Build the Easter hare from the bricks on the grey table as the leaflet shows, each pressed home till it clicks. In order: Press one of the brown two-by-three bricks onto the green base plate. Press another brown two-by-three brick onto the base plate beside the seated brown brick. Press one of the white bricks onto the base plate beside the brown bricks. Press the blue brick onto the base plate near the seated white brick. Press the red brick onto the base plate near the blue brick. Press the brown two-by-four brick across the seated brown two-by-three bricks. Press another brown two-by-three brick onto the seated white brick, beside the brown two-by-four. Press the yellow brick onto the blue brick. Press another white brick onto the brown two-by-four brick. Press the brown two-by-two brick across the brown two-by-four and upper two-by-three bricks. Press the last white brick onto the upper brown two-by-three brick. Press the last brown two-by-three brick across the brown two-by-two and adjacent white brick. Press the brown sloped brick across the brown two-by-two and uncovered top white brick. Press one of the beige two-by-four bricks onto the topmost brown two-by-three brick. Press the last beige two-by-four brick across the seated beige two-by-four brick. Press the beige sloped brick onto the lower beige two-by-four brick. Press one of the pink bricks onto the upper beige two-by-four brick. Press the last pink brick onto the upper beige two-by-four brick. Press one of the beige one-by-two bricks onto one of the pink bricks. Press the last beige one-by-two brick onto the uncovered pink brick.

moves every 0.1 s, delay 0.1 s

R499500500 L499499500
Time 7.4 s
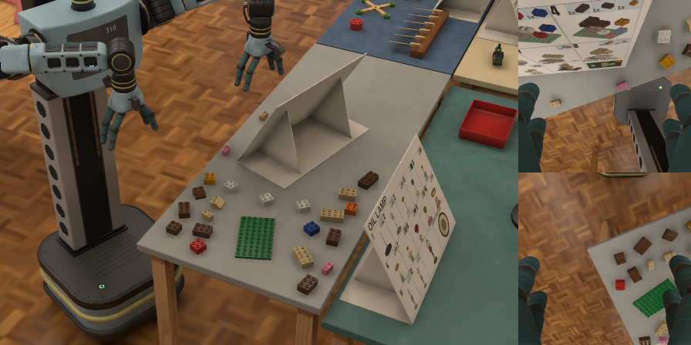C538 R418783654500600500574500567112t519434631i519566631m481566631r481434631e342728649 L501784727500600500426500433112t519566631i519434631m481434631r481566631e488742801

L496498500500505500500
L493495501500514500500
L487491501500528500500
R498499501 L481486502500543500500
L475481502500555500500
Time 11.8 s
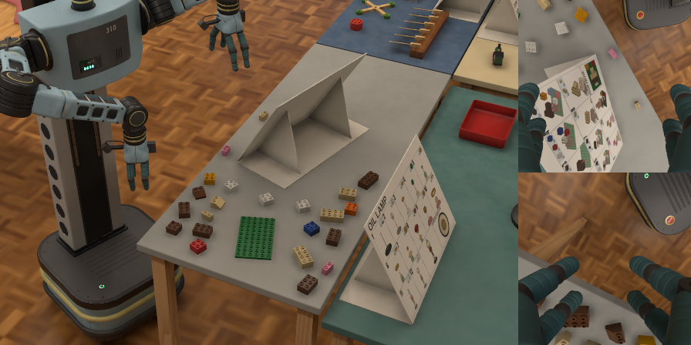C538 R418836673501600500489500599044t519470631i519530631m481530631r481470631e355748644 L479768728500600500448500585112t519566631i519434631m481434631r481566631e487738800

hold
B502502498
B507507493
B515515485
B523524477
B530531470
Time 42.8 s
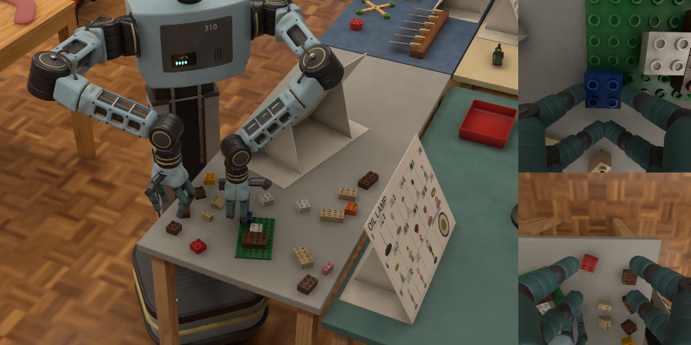C538 R446813618500600499409501542044t519470631i519530631m481529631r481471631e378735643 L487851654502600502492502400024t518519629i519478631m481495626r481505626e540751683

L501500501
hold
hold
hold
R504506504500503500500m500501500r500499500 L500500501t500487496i500521493m500510495r500490495
R509515507500506500500 Lt500499500i500499500m500501500r500501500
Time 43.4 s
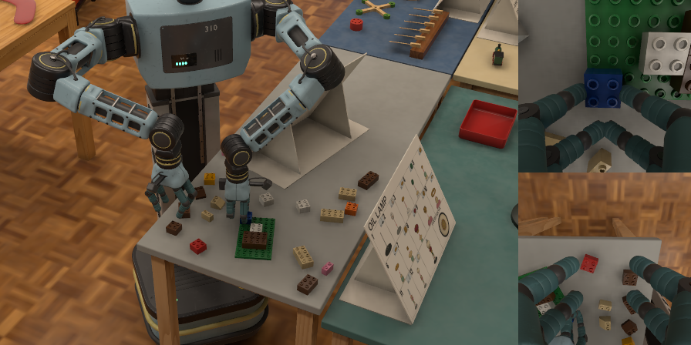C538 R447813618500600500409500542044t519470631i519530631m481529631r481471631e378735643 L487851654502600502492502400024t518519630i519478631m481495626r481505626e540751683

R517529512500510500500 L501499501t500502500i500498500m500498500r500502500
R523540517500513500500 L501497502t500504500i500496500m500496500r500504500
R529550521500516500500 L501490502t500510500i500493499m500485502r500514502
R531556524500517500500 L501483502t500511501i500492500m500482504r500517504
R530554523500517499500 L505478504t500505501i500497500m500484504r500516504
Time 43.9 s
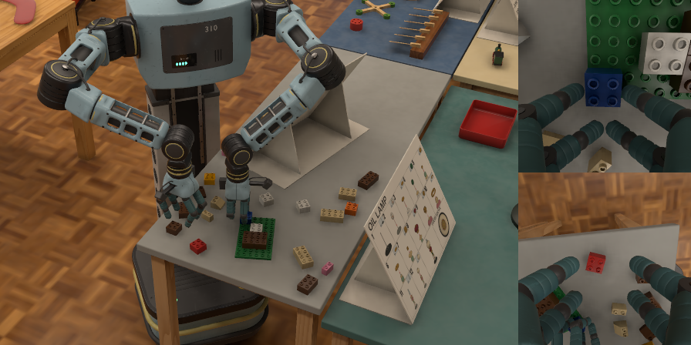C538 R453825622500600500416500554044t519470631i519530631m481530631r481470631e385740640 L487850654502600502492503400035t518524630i519473631m481489627r481511627e541750683

R526547521500516499500 L510477509500498500500m500489503r500511503
R520535516500514499500 L522478517500496500500m500493501
R514524512500511499500 L534480526500494500500i500501500r500504501
R508513507 L546482535500492500500t501500500r500502500
R504506504 L555483541500491500500e554488547
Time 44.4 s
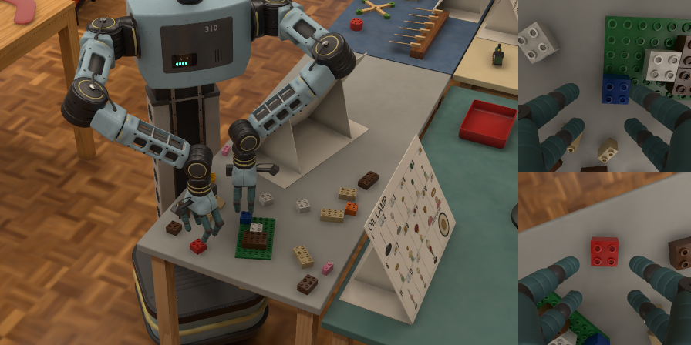C538 R463843629500600501429499571044t519470631i519530631m481530631r481470631e397751639 L493841658501600502496502400043t518529631i519470631m481472631r481528631e549743687

R501501502499501500500e505499500 L559483545500491500500r500501500e559500562
R500500501 L560484546500491500500e560510576
L559485545500491500500e552514584
L557487543500490500500e541515588
L549489538500490499500e528511580
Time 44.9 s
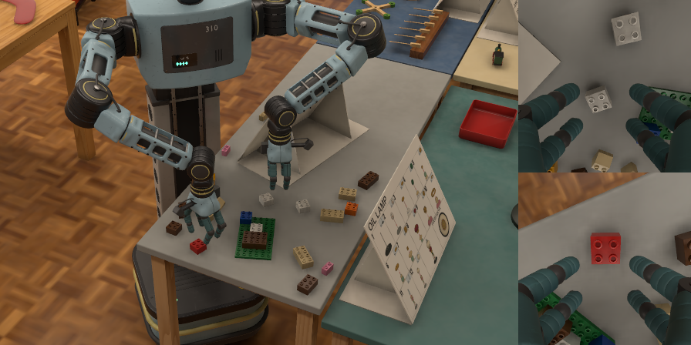C538 R465845630500600500431500573044t519470631i519530631m481530631r481470631e399751639 L517834675500600500508500400043t519529631i519470631m481471631r481529631e572743713

L540491532500491499500e516510569
L530493524501493499500e508508552
L521495517501495499500e503507536
L512497510
hold
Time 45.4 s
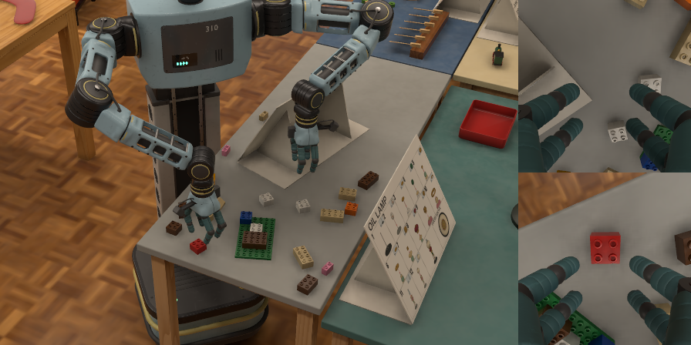C538 R465845630500600500431500573044t519470631i519530631m481530631r481470631e399751639 L533830688499600500520500402043t519529631i519470631m481471631r481529631e580747741

hold
L499499501500499500500
hold
hold
hold
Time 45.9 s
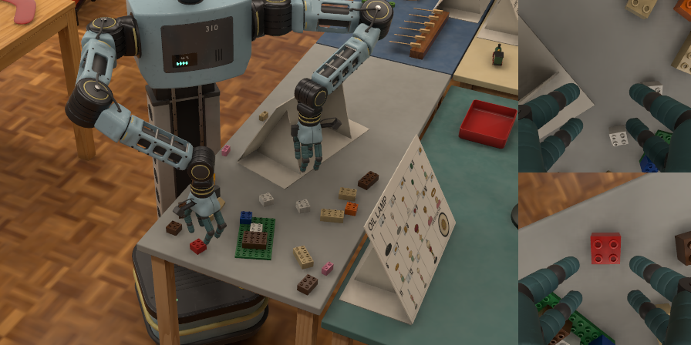C538 R465845630500600500431500573044t519470631i519530631m481530631r481470631e399751639 L534830689500600500521500402043t519529631i519470631m481471631r481529631e580747744

hold
hold
L499500500
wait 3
R497508500 L506501502500497500500m500499500r500501500
R496516500 L516504504500493500500
R496520500 L531509507500487500500
R498518500t500505500i500494500m500494500r500506500 L544514511500481499500
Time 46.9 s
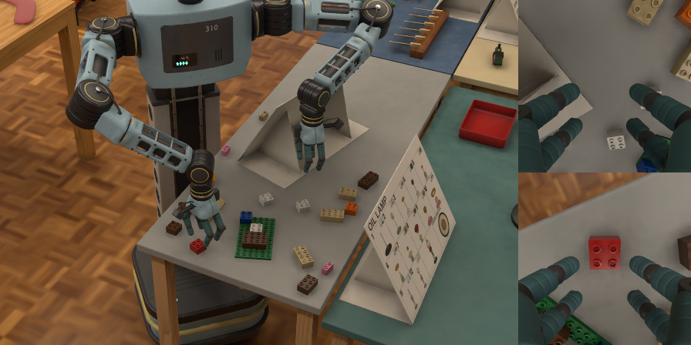C538 R464848630500600500431500573044t519470631i519530631m481530631r481470631e399752639 L537831689500600500526500403043t519529631i519470631m481470631r481530631e580748746

R499513501t500511500i500488500m500488500r500512500 L557518514500478499500
R499507501t500511500i500488500m500488500r500512500 L566520516500476499500
R499503501t500508500 L570521517500476499500
R498501500500501500500t500505498i500490497m500491497r500509497 L569521516500476499500
Rt500515494i500476489m500479490r500520490 L561519514500476499500
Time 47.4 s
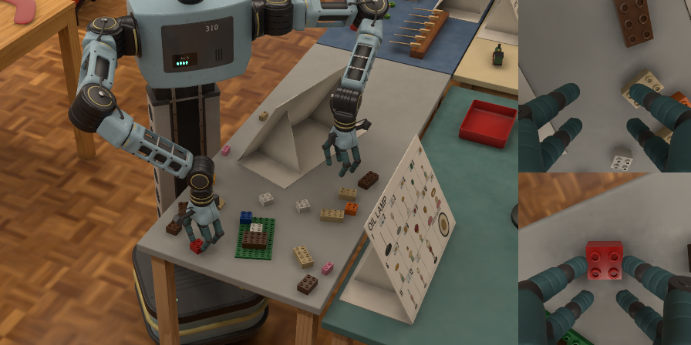C538 R464852630500600500431500573028t519478631i519522632m481518631r481482631e400755639 L562838695499600500555500416043t519529631i519470631m481470631r481530631e578749760

R499500501t500523489i500464480m500469482r500530482 L551516512500476499500
R500493501500499500500t500523489r500524485 L538511509500480499500
R503485503500497500500t500526489i500462480m500480488r500520489 L526507507500485499500
R510479508500490500500t500525489i500462479 L514503504
R520478514500484500500 L506501502500496499500
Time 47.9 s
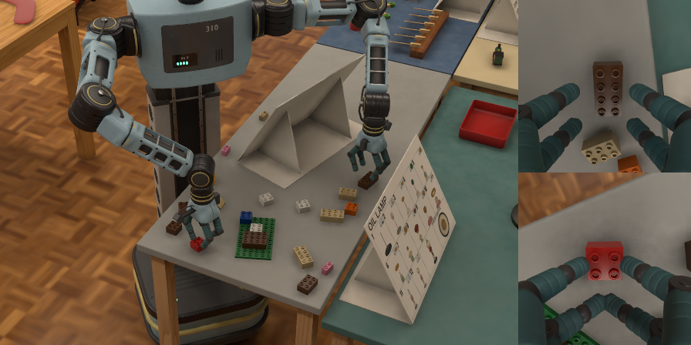C538 R464849630500600500430500572025t519480630i519521631m481505625r481495625e400754639 L581844699499600500576501435043t519529631i519470631m481470631r481530631e577749764

R533481521500478501500
R545486528501475501500
R556491534501474501500 L499499501
R564495540501474501500
R567499542500473501500
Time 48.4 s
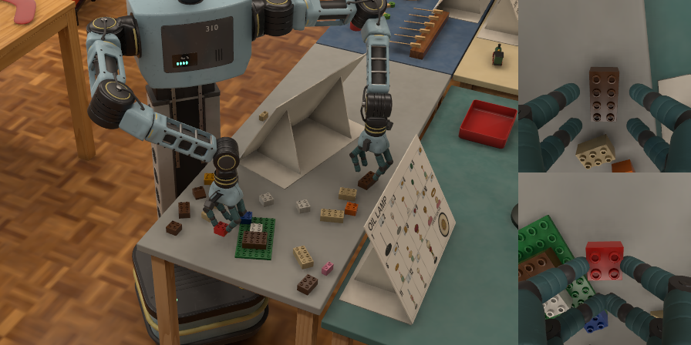C538 R481843640498600501411498546025t519480630i519521631m481505626r481495626e412752640 L582845699500600500578500437043t519529631i519470631m481470631r481530631e577749764

R566501543500474501500
R558504538500476500500
R548507531500480500500
R531511521500486499500
R517513512500492499500
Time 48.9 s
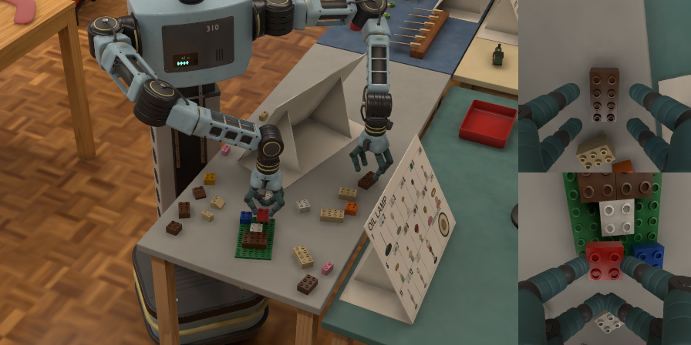C538 R506845655495600500401495513025t519480630i519521631m481505626r481495626e436758651 L582845699500600500578500437043t519529631i519470631m481470631r481530631e577749764

R506511505
hold
R499502500
hold
hold
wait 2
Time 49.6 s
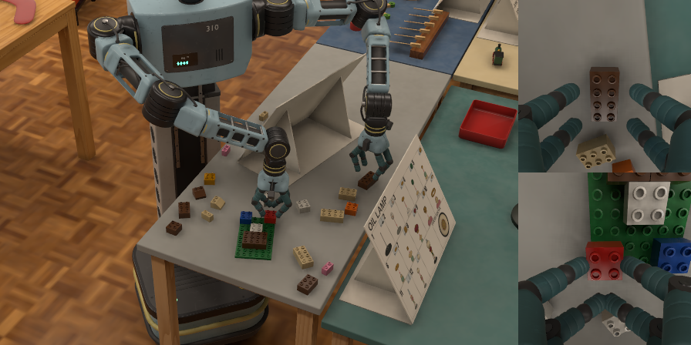C538 R509848657496600500400496509025t519480630i519521631m481505626r481495626e441762655 L582845699500600500578500437043t519529631i519470631m481470631r481530631e577749764

R498499500
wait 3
R498502500500500499500
R497504499499500499500
R497504501
R499502503499500499500
R498501503
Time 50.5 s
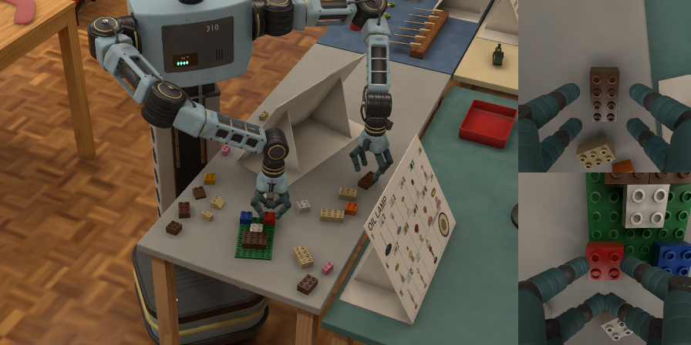C538 R508849657497600500400497509025t519480630i519521631m481505626r481495626e440762655 L582845699500600500578500437043t519529631i519470631m481470631r481530631e577749764

R497500502
R497500499
R498500498
R499503499
R499507501
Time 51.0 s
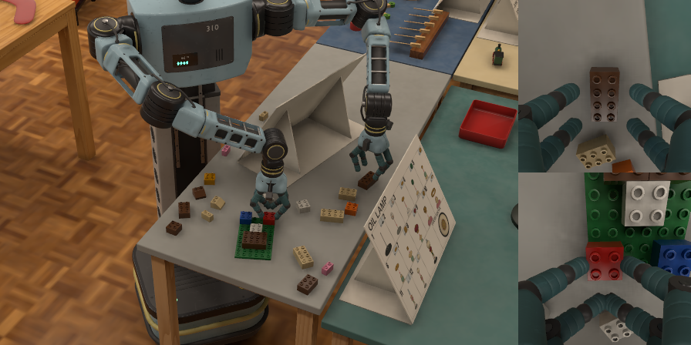C538 R508850657498600499400498509025t519480630i519521631m481505626r481495626e440762655 L582845699500600500578500437043t519529631i519470631m481470631r481530631e577749764

R499510502
R499512501
R499510501
hold
R499504501
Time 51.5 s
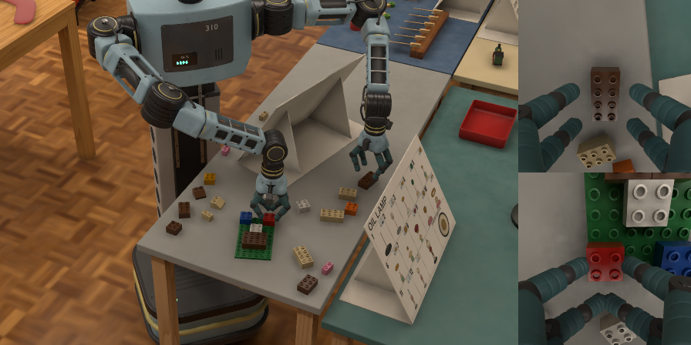C538 R508851657498600498400498509025t519481629i519521631m481505626r481495626e441763656 L581844699500600500578500437043t519529631i519470631m481470631r481530631e577749764

R499500501
R498499501
hold
hold
hold
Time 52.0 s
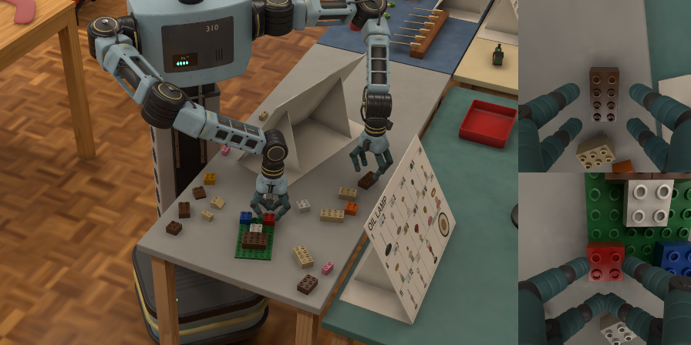C538 R508851657498600499400498509025t519481629i519521631m481505626r481495626e440763655 L582845699500600500578500437043t519529631i519470631m481470631r481530631e577749764

R499499501t500519493i500470486m500484491r500515491 L498507500
Rt500507498i500489497m500494497r500505497 L497515499
R499498501t500499500i500501500m500501500r500499500 L497520499500501500500
R499496501 L498518500t500494500i500506500m500505500r500494500
R498490501t500498500i500502500m500502500r500498500 L499512500t500488500i500512500m500511500r500488500
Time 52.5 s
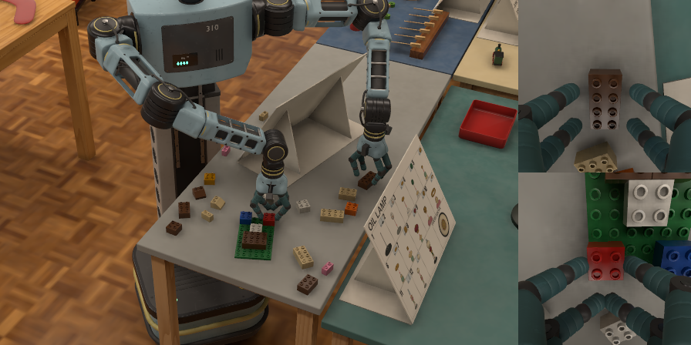C538 R508850657498600499400498509028t519479630i519524631m481507627r481493626e440763655 L581849699500600500577500437043t519529631i519470631m481470631r481530631e578750761

R497483501t500496500i500503500m500504500r500496500 L499506501t500488500i500512500m500511500r500488500
R492479502t500489501i500508500m500516503r500483503 Lt500495500i500511500m500511500r500489500
R484479503500499500500t500492501i500506500m500518504r500481504 Lt500496499i500508498m500506499r500493498
R469485506501497500500t500496501i500503500m500516504r500484504e477481481 Lt500486494i500522491m500520492r500479491
R454491508501496500500m500510502r500490502 L498500500t500477489i500534482m500532484r500466482
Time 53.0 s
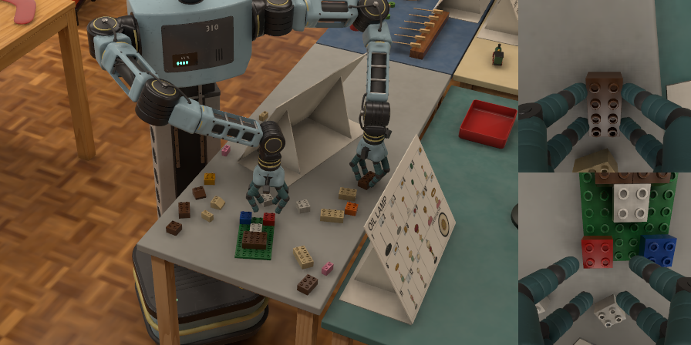C538 R505844658498600499400498508044t519470631i519530631m481522630r481478629e437758652 L581852699500600500577500436027t519521632i519478632m481478632r481522632e578750759

R439497510501495500500m500506501 L496494500t500475488i500538479m500536481r500463479
R429500512501495500500r500497500 L490488499500501500500m500535481
R423502514501494500500m500502500 L478484496500504500500
R421503515501494500500 L464485494500507500500
R423504515501494500500 L453488491500511500500
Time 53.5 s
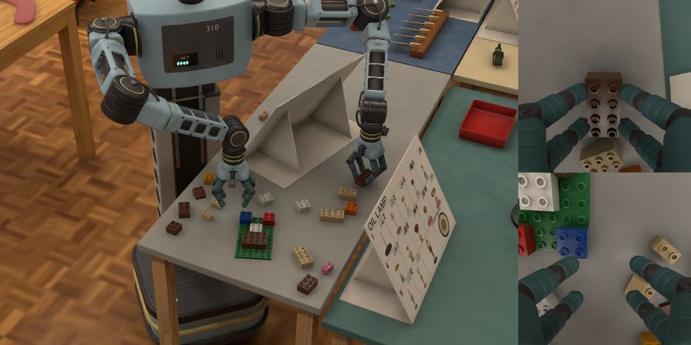C538 R480843662499600499400499501044t519470631i519530631m481529631r481471631e419750642 L577848698500600500576500435025t519520630i519479632m481479631r481520631e578750761

R427504514501494500500 L446492489500514500500
R436504512501494500500e455489496 L445493485500517500500
R446503510501494501500e462492499 L445494480500519500500
R460503508501495501500e470496500 L447494473500519500500
R472502506500496501500 L447494466500519501500
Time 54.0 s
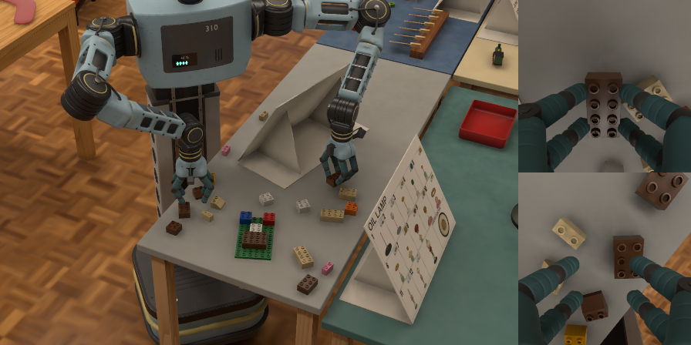C538 R453844667501600500400501493044t519470631i519530631m481530631r481471631e398746639 L556845691501600500560500420025t519519630i519479632m481479631r481520631e579751754

R483502503e485504501 L446494458500519501500e496503432
L445493451501520501500
L446493444500520500500
L446492441500519500500
L447492439500519500500
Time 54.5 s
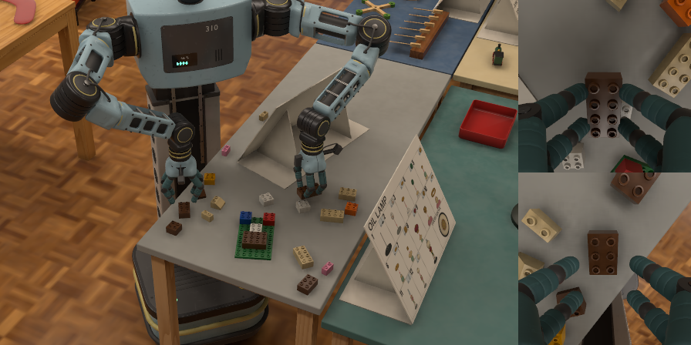C538 R448845668500600500401500490044t519470631i519530631m481530631r481471631e392747639 L534843672501600502535501406025t519519630i519479632m481479631r481520631e577752727

L447492439500519501500
L447492439500520501500
L447492439499519501500
L449493441499518501500
L452496445499517501500
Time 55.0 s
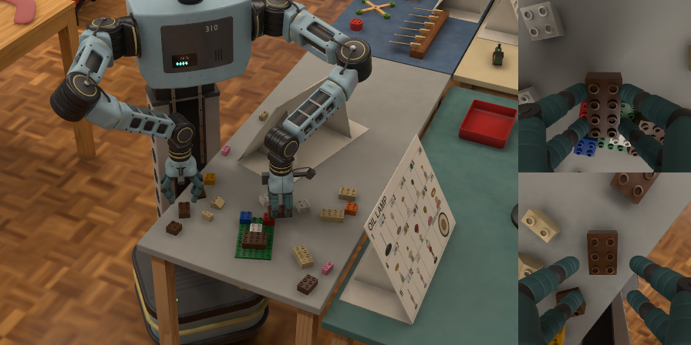C538 R448845668500600500401500490044t519470631i519530631m481530631r481471631e392747639 L513840647501600503508503400025t519519630i519479632m481479631r481520631e562755699

L459499453499514501500
L467503462499510500500
L479508475498506500500
L489512486
L497510494
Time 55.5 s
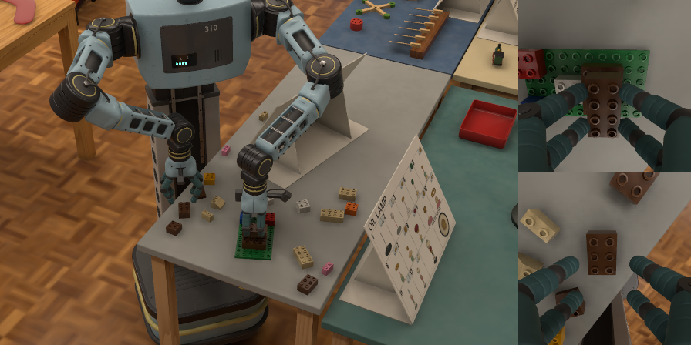C538 R447845668500600500401500490044t519470631i519530631m481530631r481471631e392747639 L497841630501600503491503400025t519519630i519479632m481479631r481520631e542759685

Lt500477490i500537478m500536480r500465480
hold
hold
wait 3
R501499502 L501499502
hold
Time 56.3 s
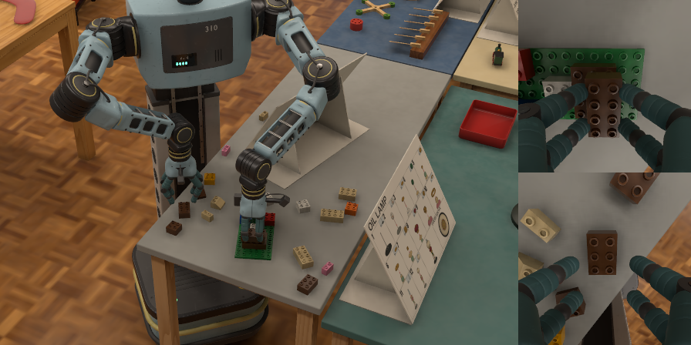C538 R448845668500600500401500490044t519470631i519530631m481530631r481471631e392747639 L497843628500600502491502400025t519519630i519479631m481479631r481520631e540760684

R501500502
L501500501
hold
hold
hold
L499502503
